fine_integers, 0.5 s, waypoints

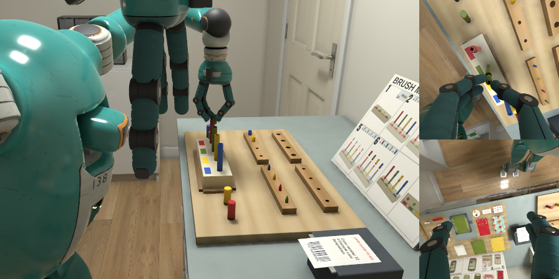R 321 -354 373, 0 0 -100, 0 100 0, 126, tips 0 -75 146, 12 74 147, -12 74 147. L 356 291 168, 0 0 -100, 93 -38 0, 9, tips 0 11 145, 12 -12 145, -12 -18 146. Base. Camera 378 -688 493, -3 93 -37, 100 4 1
32120,-35439,37347,31,31415,39,12610,0,-7490,14558,1152,7365,14673,-1151,7365,14673,35557,29104,16843,26051,17503,-11,865,0,1092,14493,1152,-1217,14539,-1151,-1750,14642,0,0,0

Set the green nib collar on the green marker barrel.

32110,-35435,37321,32,31415,39,12610,0,-7487,14559,1152,7360,14675,-1151,7360,14675,35567,29091,15560,26042,17502,-6,502,0,870,14410,1152,-916,14437,-1151,-1761,14637,-16,11,0
